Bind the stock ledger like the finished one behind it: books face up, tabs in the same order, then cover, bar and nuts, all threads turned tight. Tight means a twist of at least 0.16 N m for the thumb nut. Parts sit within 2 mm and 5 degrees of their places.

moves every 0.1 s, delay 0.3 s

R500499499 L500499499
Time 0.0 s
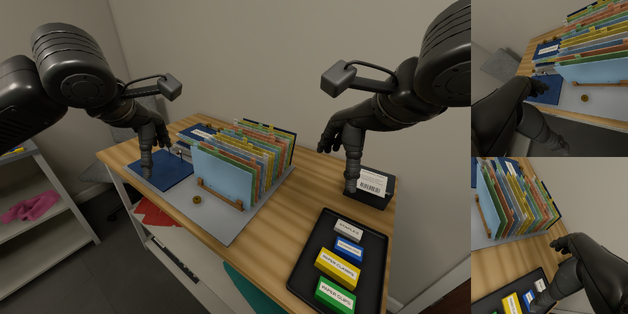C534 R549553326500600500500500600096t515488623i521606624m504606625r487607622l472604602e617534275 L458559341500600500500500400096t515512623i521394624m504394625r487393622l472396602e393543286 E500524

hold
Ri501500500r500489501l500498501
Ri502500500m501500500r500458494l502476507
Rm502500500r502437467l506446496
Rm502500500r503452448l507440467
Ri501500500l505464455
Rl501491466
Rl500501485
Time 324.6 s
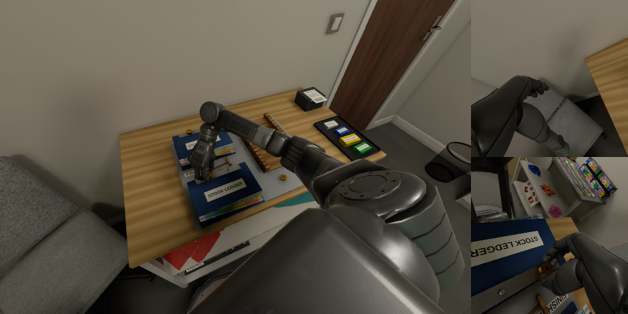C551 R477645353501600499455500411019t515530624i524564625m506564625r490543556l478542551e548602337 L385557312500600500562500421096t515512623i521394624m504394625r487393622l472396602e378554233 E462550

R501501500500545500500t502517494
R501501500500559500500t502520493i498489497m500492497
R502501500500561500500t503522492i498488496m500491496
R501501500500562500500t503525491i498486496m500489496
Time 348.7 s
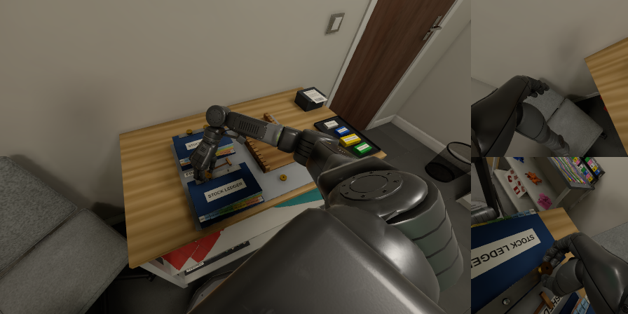C551 R477646353501600500432500427017t512531623i524564625m506563624r490541561l479540556e559597339 L386557312500600500562500421096t515512623i521394624m504394625r487393622l472396602e378554232 E462550

R500499497501560501500t506516495m500495498l500501498e507542458
R500499497501560500500t506513496i499493498m500496499
R500499497501560500500t506511497i499494498m500497499r500501499l500501499
R499499497500562500500i499492498m500496499
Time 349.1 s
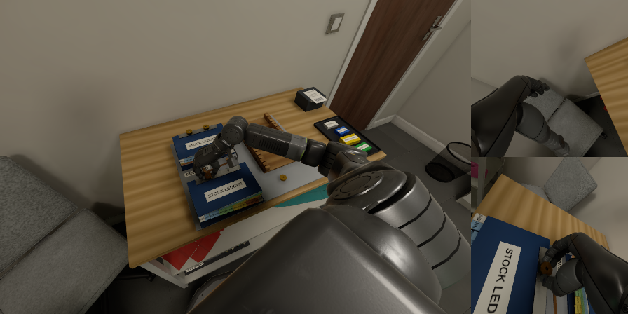C551 R477646353500600500400500509018t513530624i524564625m506563624r490542557l479541552e573607325 L385557312500600500562500421096t515512623i521394624m504394625r487393622l472396602e378554233 E462550

R499499498500562501500
R499499498501563500500t504513496i498491497m500495498
R499499498501563500500
R499499498501559500500
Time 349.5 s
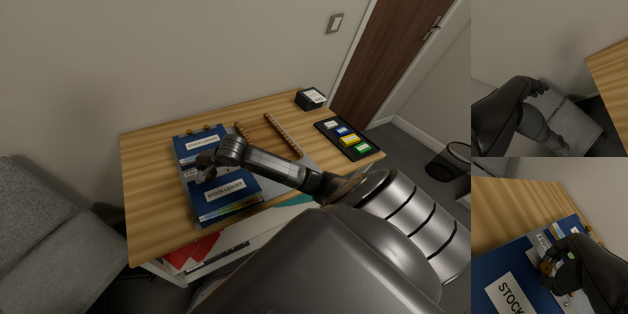C551 R477646353501600500430501571019t515530624i524565625m506563624r490542556l478542551e567617316 L385557312500600500562500421096t515512623i521394624m504394625r487393622l472396602e378554233 E462550

R499498498501539500500t504515495i499491497
Rt504518495i499490497m500495498
Ri498488497m500493498
Rt504518494m500493497
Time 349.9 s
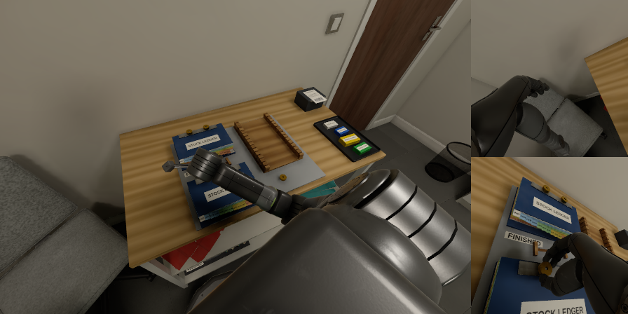C550 R477646353499600500513500599019t515530624i523565625m506563624r490543556l478542551e542629304 L385557312500600500562500421096t515512623i521394624m504394625r487393622l472396602e378554233 E462550

hold
R499499499500499500500t502509497i499494498m500497498
R499499499500496500500t499500500i501500500m500501500
R500499499500483500500t500499500i501501500
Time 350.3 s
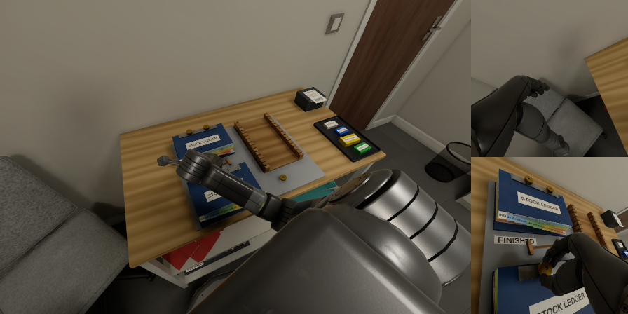C550 R477646352500600500520500598018t515530624i523565625m506563624r490543556l478542551e541629303 L385557312500600500562500421096t515512623i521394624m504394625r487393622l472396602e378554233 E462550

R500499500500462500500t500499500i500501500m500501500
R501499500500446500500t501498500i500502500m500502500
R501499499500439501500e561476528
R501499499500439501500i500501500
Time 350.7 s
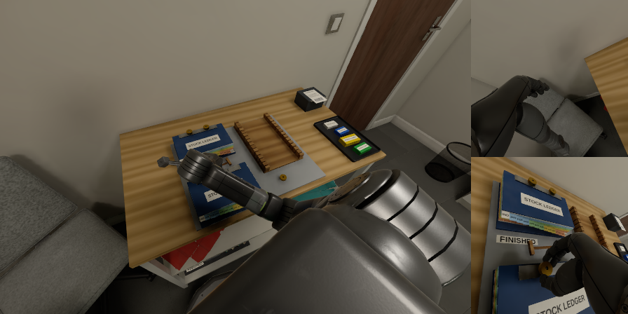C550 R477646352500600500511500599021t514529624i524567626m506564624r490543556l478542551e543629304 L385557312500600500562500421096t515512623i521394624m504394625r487393622l472396602e378554233 E462550

R501499500499439501500
R501498500499440501500i500499500
R501498500499440501500
R500498500500442501500e507460537
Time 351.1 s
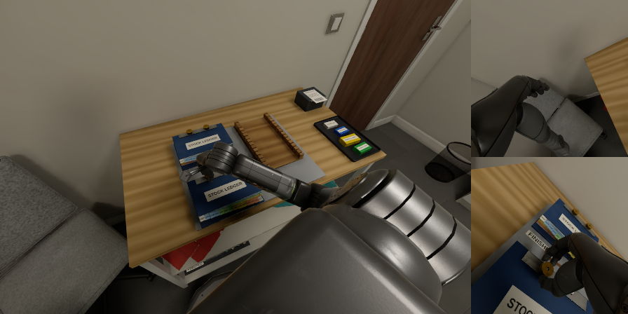C551 R476646352501600500431500572025t515527624i524568626m506567624r490543556l478542551e568616317 L385557312500600500562500421096t515512623i521394624m504394625r487393622l472396602e378554233 E462550

R500498501500443501500e494463536
R501498501500443501500
R500498501499442500500
R499499499499439500500r500500501l500500501
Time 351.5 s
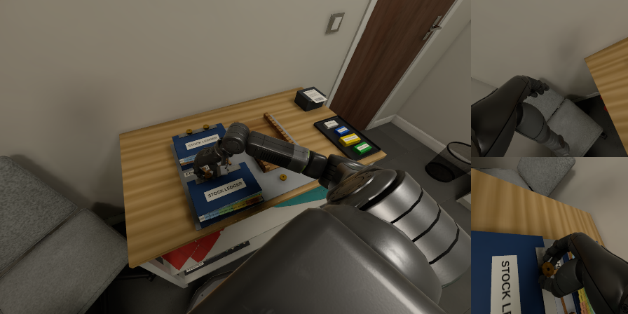C551 R476646352501600500400501500025t516526624i524567626m506567624r490543556l478542551e572601331 L385557312500600500562500421096t515512623i521394624m504394625r487393622l472396602e378554233 E462550

R499498499499439500500t500499500r500499501l500499501
R500498498500439500500r500499502l500499501
R500498499500439500500m500501500l501498502
R500498498500446500500t500503500i500495500m501498501r500499509l501498507e453484512
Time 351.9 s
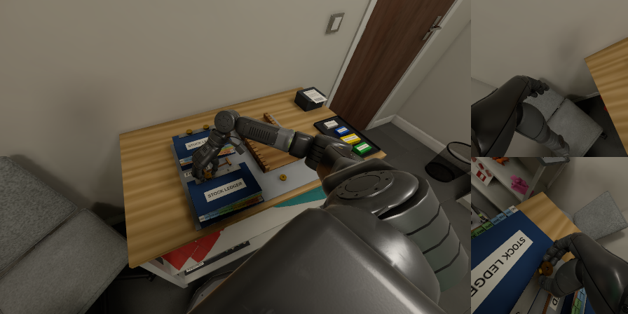C551 R476646353500600500423501436025t515527624i524567626m506567624r490543556l478542551e561599337 L385557312500600500562500421096t515512623i521394624m504394625r487393622l472396602e378554233 E462550

R500498499t500504500m501497501l501498507
R501499499501498499500t500499501m500496501
R501500499501529499500t500507499i499496499m500499499r500500501l500500501
R502500500500550500500t501518495i498491497m500495497r500500497l500500498
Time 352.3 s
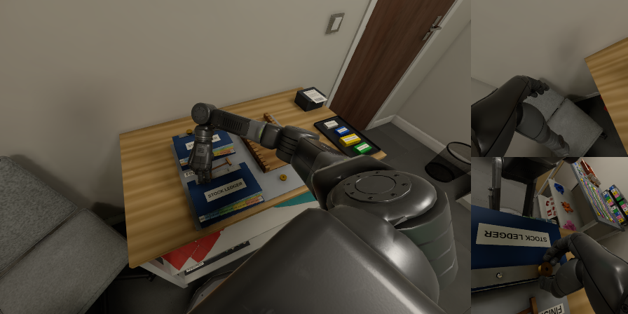C551 R476646352499600500492500400025t515526624i524566626m506567625r490541561l479540555e542595342 L385557312500600500562500421096t515512623i521394624m504394625r487393622l472396602e378554233 E462550

R502499500500559500500t502523492i498490496m500493496l501500497
R502499499500562500500t504518494i499491497m500495498r500500497
R501499499500562500500t505518495i499489497m499493498r500500497l501501497e554501485
R501498498500562501500
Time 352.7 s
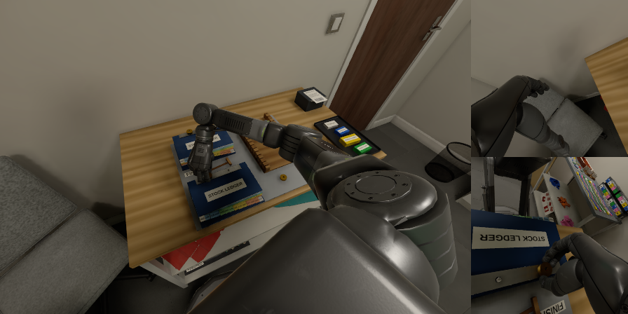C551 R477646353500600500458500409019t513529624i523563625m506563624r490540564l479539558e554596340 L386557312500600500562500421096t515512623i521394624m504394625r487393622l472396602e378554233 E462550

R501498497500561501500t506516496r500500497l500500498e538511477
R500499497500560501500t505514496i498491497m500494498r499500497l500500498e522532464
R500499497500560501500t506513496m500495498l500500498e508542460
R501499497501560500500t506511497i499493498m500497499r500501497l500501498
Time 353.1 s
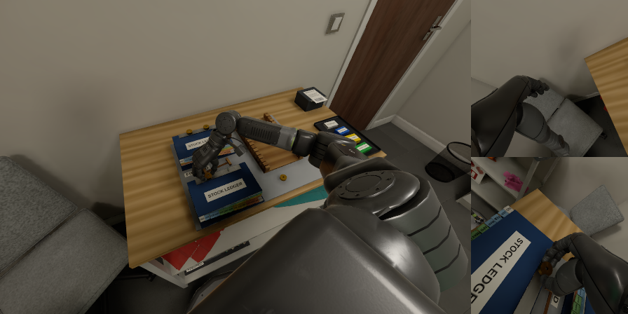C551 R477646353501600500405501469019t513530624i524564626m506563625r491540561l479540555e572598334 L385557312500600500562500421096t515512623i521394624m504394625r487393622l472396602e378554233 E462550

R500499497501561500500t505510498r500501498e483539465
R500498498501561500500i499492498l500501499
R500498498500563500500i498491498r500501499l500501499
R499498498500562500500
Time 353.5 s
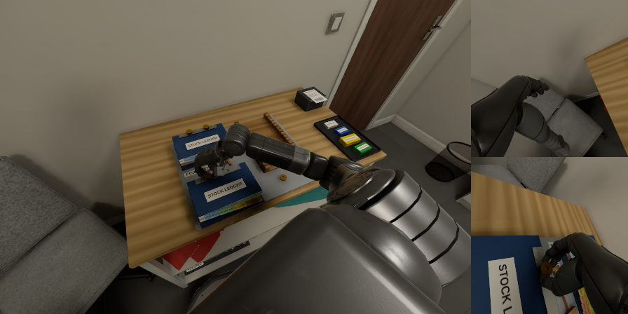C551 R477646353501600500411501546019t514529624i524564626m506563625r490541557l479540552e571612320 L385557312500600500562500421096t515512623i521394624m504394625r487393622l472396602e378554233 E462550

R499499498501563500500
R499498498501559499500t504509498i499493498r499501499
R499498497501540499500t504509498m500498499
Rt504508498i499494498m500499499
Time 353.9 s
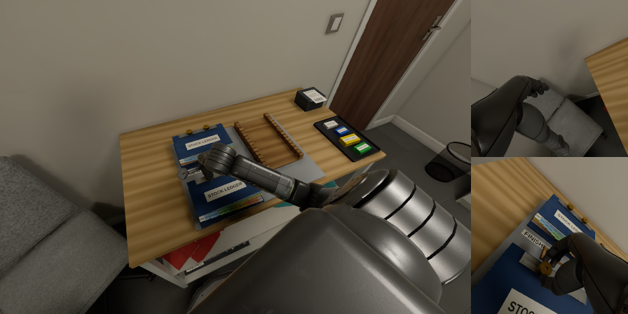C551 R477646353500600499465501594019t515529624i524564626m506563625r490542556l478541551e558624311 L385557312500600500562500421096t515512623i521394624m504394625r487393622l472396602e378554233 E462550

Rt504507498r500501500
Rr500500501
Rt504509498i499491498m500497499
R499498499500499500500t501504499i500496499m500498500
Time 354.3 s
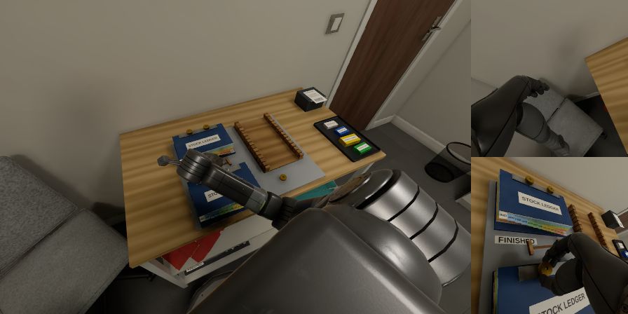C551 R477646352500600500520500598020t515529624i524565626m506564625r490543556l478541551e541628304 L385557312500600500562500421096t515512623i521394624m504394625r487393622l472396602e378554233 E462550

R499498499500496500500t499500500i499500500m500501500r500500499
R500498499500485500500t500499500i500501500
R500499499500469501500t500498500i500502500m500502500e534493512
R501499500500457501500t501498500i500502500m500502500
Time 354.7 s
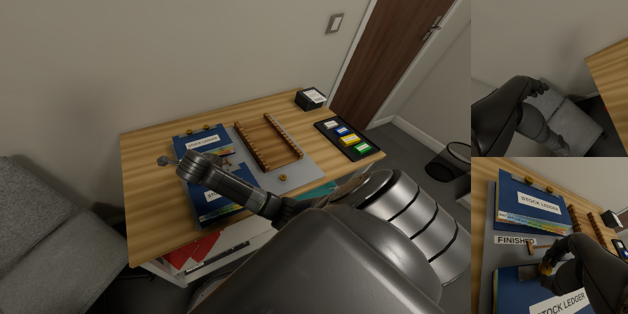C551 R477646352500600500519500598020t515529624i524565626m506564625r490542557l478541551e541628304 L385557312500600500562500421096t515512623i521394624m504394625r487393622l472396602e378554233 E462550

R501499500500452500500t500497500i500502500m500502500
R501499499500452500500t500498500
R501499499500452501500i500502500r500499502l500499501
R501499500499452501500i500500499r500499504l500499503
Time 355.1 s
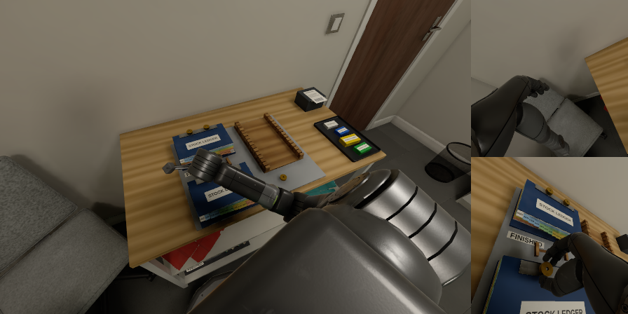C550 R477646353500600500483500599025t515527624i524567626m505567625r490542556l478541551e553626308 L385557312500600500562500421096t515512623i521394624m504394625r487393622l472396602e378554233 E462550

R501499501500451500500m501501500
R501498501500463501500t500505500i500494499m501496500r500499508l501499507
R501498500500484501500i500495500
R500498499500509501500i500496500m500496500
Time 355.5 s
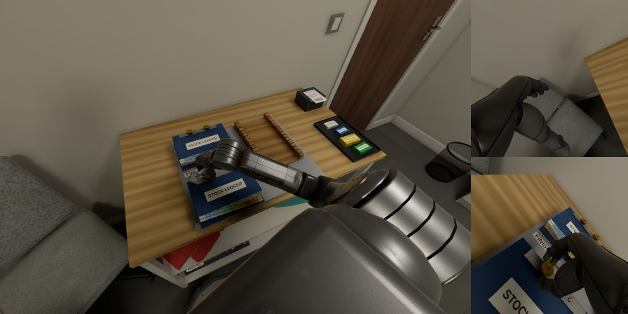C550 R477646352501600500426501567028t515525624i524569626m506568625r490541558l478541552e569616317 L385557312500600500562500421096t515512623i521394624m504394625r487393622l472396602e378554233 E462550

R500499498500530500500t500507498i500498499m500498499
R500499499500543500500t502517495i499493498m499493497r500500497l500500498
R500499499500548500500t503522492i498491497m499490495
R500499500500549500500t503520493r500500497l501500497
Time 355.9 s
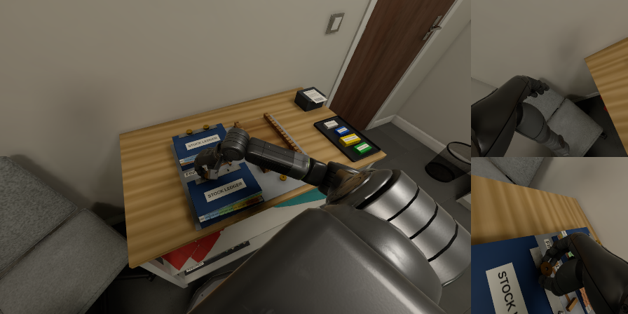C551 R477646352500600500411500546022t515528625i524565626m507565625r490540566l479539559e573611321 L385557312500600500562500421096t515512623i521394624m504394625r487393622l472396602e378554233 E462550

R500499500500550500500t503521493i498489497m500488496r500500497
R501498500501549499500i499489497l501501498e451519482
R501498499501549499500t503520493i499490497r500500497l500500498
R501498499500540499500t504519494i499492497l500500498
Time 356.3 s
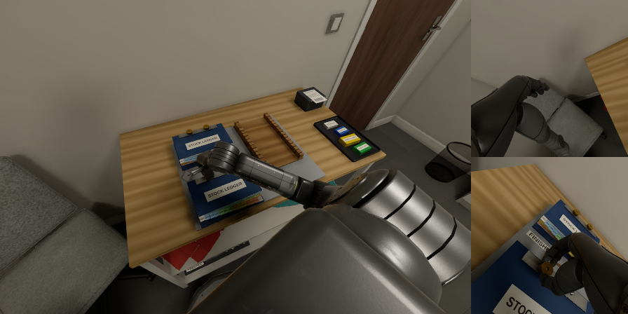C550 R476646352499600499460500592019t515531624i523564625m506565625r490540562l479539556e557624310 L385557312500600500562500421096t515512623i521394624m504394625r487393622l472396602e378554233 E462550

R502498499500522500500t507516495i498493498m499490496r500501497l500500498
Rt509514496i498494498m499491496l500501498
Rt510513497i498495499r500501498l500501498
Rt510512497r500501498
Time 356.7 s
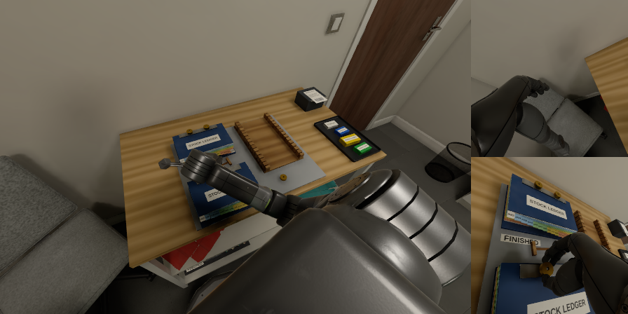C551 R477646352500600500514500599018t510531623i525563625m507566625r490540560l479540554e543628305 L385557312500600500562500421096t515512623i521394624m504394625r487393622l472396602e379554233 E462550

Rt507509498i498496499m500493498r500501499
R502499500500496499500t501503499i499498499m500498499r500500501
R502499500500493499500t498500500i500500499m500501500l500500501
R502499500500490500500t498499500i500501500m500501500
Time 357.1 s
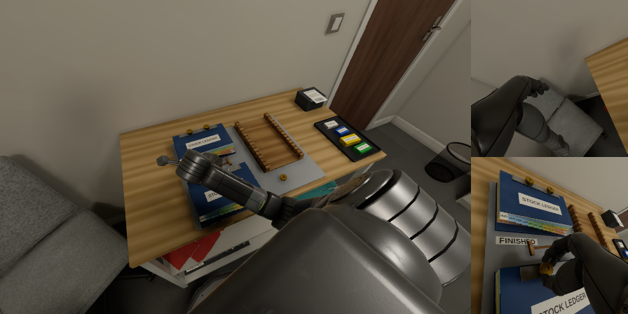C551 R477646352499600500520500598018t512531624i525564625m506566625r490541557l478541552e542628304 L386557312500600500562500421096t515512623i521394624m504394625r487393622l472396602e378554233 E462550

R502499500500487500500t499498500i500501500m500502500
R502499500500472500500t500498500i500502500m500502500e532492512
R502499500500456500500t500497500i500503500m500504500
R502499500500446500500i500503500m500501500
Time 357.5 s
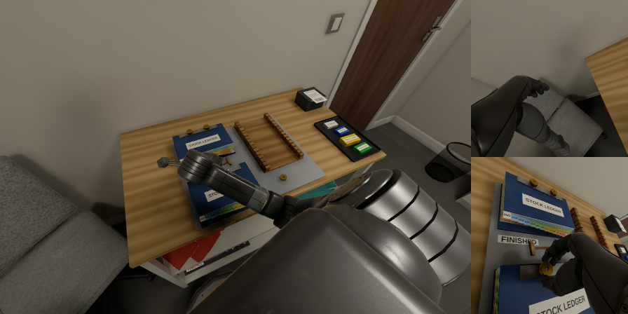C550 R477646352500600500513500599021t511530624i526565625m506567625r490541558l478541552e544628305 L385557312500600500562500421096t515512623i521394624m504394625r487393622l472396602e378554233 E462550

R501499500499443500500
R500499500499443501500t502498500i499501500r500499503l501499502
R500499499499448501500t503498500r500498503l501498503
R500498499500465502500i499501500r500499505l501498503
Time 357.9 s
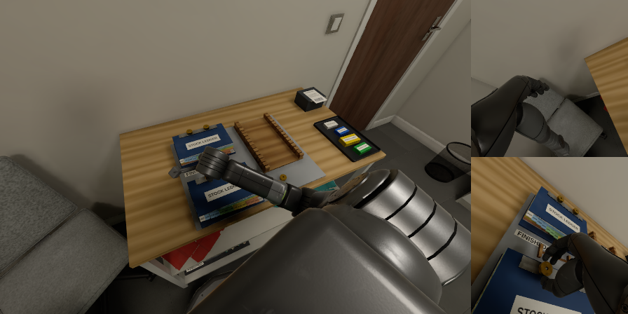C550 R477646353501600500455500589028t511526624i526568625m506570625r490541558l478541552e563621314 L385557312500600500562500421096t515512623i521394624m504394625r487393622l472396602e378554233 E462550

R500497499t502499500i499501500r500500504l500498503
Rr500501503l500500502
Rr500500502l500500502
Rr500500502
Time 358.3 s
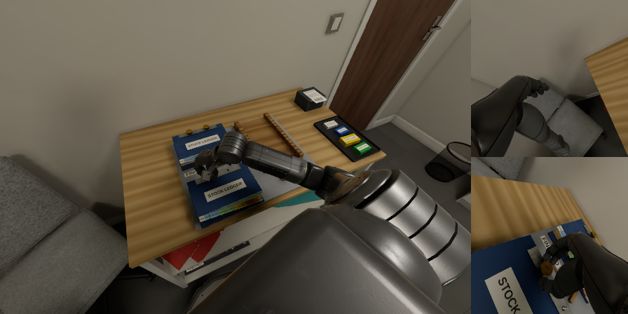C551 R477646352501600500413501549030t514524624i525569625m506570625r491540562l479539556e572611321 L385557312500600500562500421096t515512623i521394624m504394625r487393622l472396602e378554233 E462550

R500499499500499500500l500500502
R500500498500498500500
R500500498500498500500t501504500i500495500m500495500l500501501
hold
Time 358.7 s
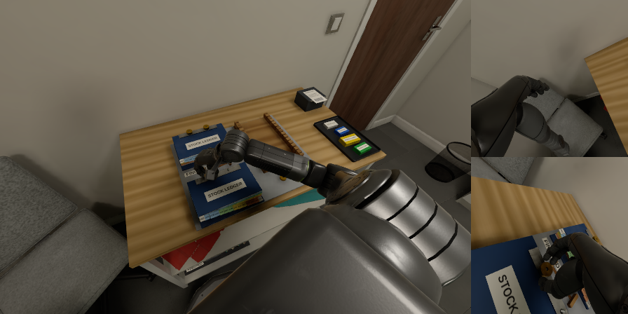C550 R477646353500600500412500548030t514524624i524570625m506570625r491540566l479538559e573611321 L385557312500600500562500421096t515512623i521394624m504394625r487393622l472396602e378554233 E462550

Ri500495500m500495500
Rt500503500i500495500m500499499
Ri500495500
Rt500499500i499500500m500498499
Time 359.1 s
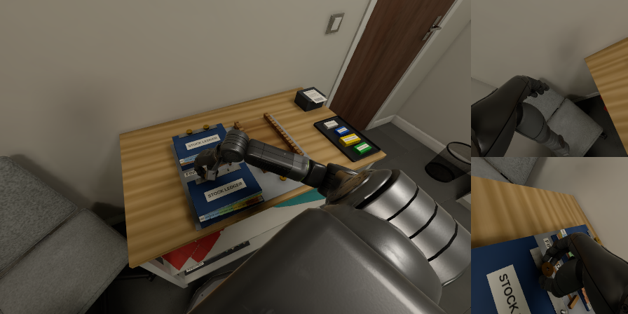C551 R476646352500600500412500547023t515527624i524565625m506566626r491540566l478539559e573611321 L385557312500600500562500421096t515512623i521394624m504394625r487393622l472396602e378554233 E462550

Rt501514496i498493497m500491497r499500499l501500499
Rt503530489i498486495m500484494r500500497l501500497
Rt505538482i497480492m499480491r500500497
Rt504537482r500500497l501500497
R501498499500512500500t504537482i497480492m499479491r500500497
R501499500500533500500r500500497l500500498
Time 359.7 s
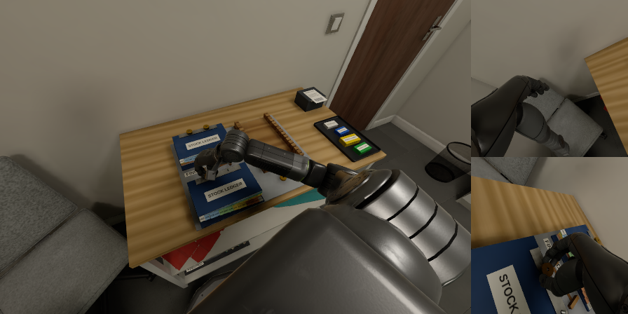C551 R477646352500600500412500547018t516530624i524562625m506564625r490540564l479539558e573611321 L385557312500600500562500421096t515512623i521394624m504394625r487393622l472396602e378554233 E462550

R501499500500551500500r500500497l500500498
R501498500501559500500
R501498500501549499500r500501497l500501498
R502498500501527499500t512535483m504479489l500501498
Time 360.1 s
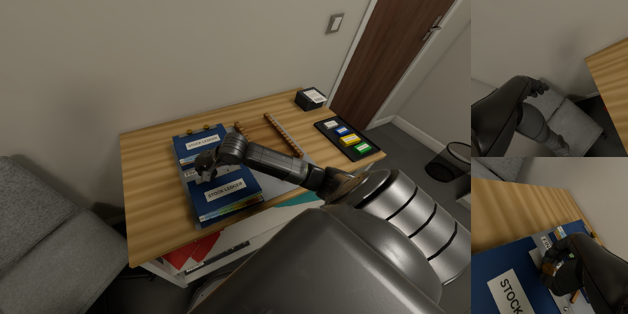C551 R477647352500600499421500562015t514531623i525561625m502563625r490540561l479539555e570614318 L385557312500600500562500421096t515512623i521394624m504394625r487393622l472396602e378554233 E462550

hold
Rt517535483m500476488r499501499l500501499
hold
R502498499500499500500t513527489i495487494m495480491
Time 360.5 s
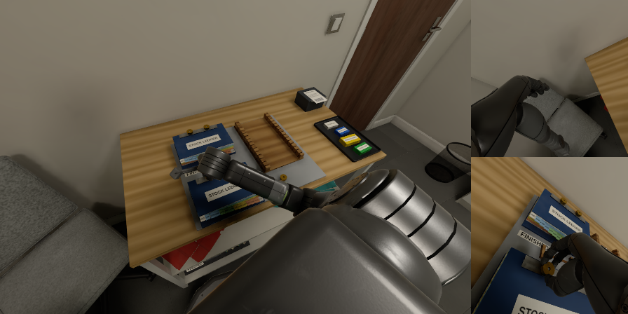C550 R477647352500600500472500596013t506533622i526558624m505565626r491541557l479540552e557625309 L385557312500600500562500421096t515512623i521394624m504394625r487393622l472396602e379554233 E462550

R502498500500493499500t504510498i498496499m499493498r501500500
R502498500500487499500t500499500i500501500m501500500l500499500
R502498500499483500500t500499500i500501500m501501500
R502499500499483500500t499498499i500501499m502501499
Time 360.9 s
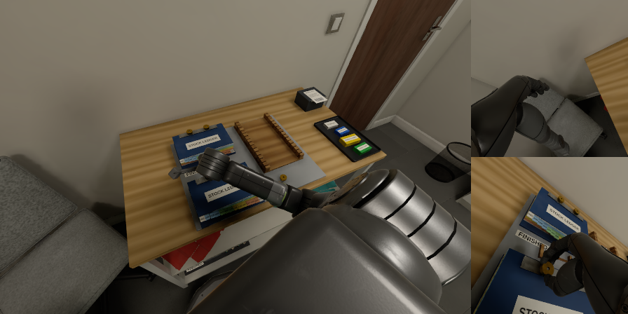C551 R477646352500600501472499596015t507533622i527558624m509566626r490541557l478541551e557625309 L385557312500600500562500421096t515512623i521394624m504394625r487393622l472396602e378554233 E462550

R501499500500484500500i499501499m502501499
R501499499500481500500t501494500i500505500m501504499r500499502l501500502e518487512
R500499499500466500500t504494501i498508500m499505499r499499502l500500503
R500499499500454500500t506495502i497508501m496502500r499499505l500499503
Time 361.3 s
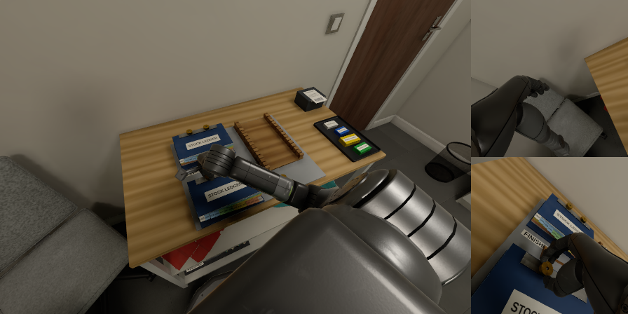C550 R477646352500600500453500588020t507530622i528562625m511569626r491541557l478540551e562622312 L385557312500600500562500421096t515512623i521394624m504394625r487393622l472396602e378554233 E462550

R501498500500465501500t505498502i497504501m496498500l500499505
R501498500500483502500t504500501i498500501m497497500
Rr500500502l501500504
Rm499499500r500500502l501500502
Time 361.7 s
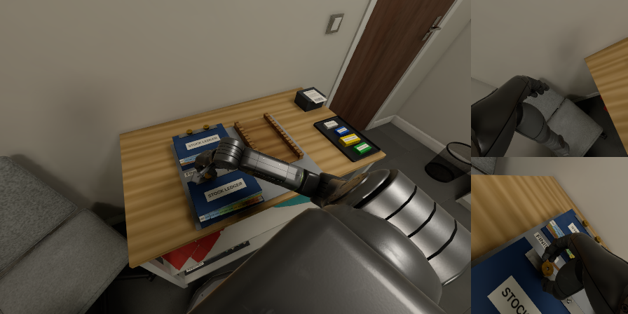C550 R477647352501600500423501564032t511524623i526569625m510573625r490540560l478540554e570615319 L385557312500600500562500421096t515512623i521394624m504394625r487393622l472396602e378554233 E462550

R500498498i499500500r500500502
R500498498500499500500r500500502
R500498498500498500500
hold
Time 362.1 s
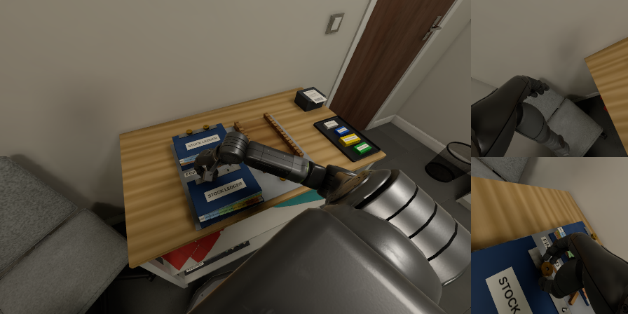C550 R477646352500600500415500552031t514524624i524570626m507570625r490540564l479539559e572612321 L385557312500600500562500421096t515512623i521394624m504394625r487393622l472396602e378554233 E462550

R500499499500499500500
hold
Rt501505500i500494500m500495500
hold
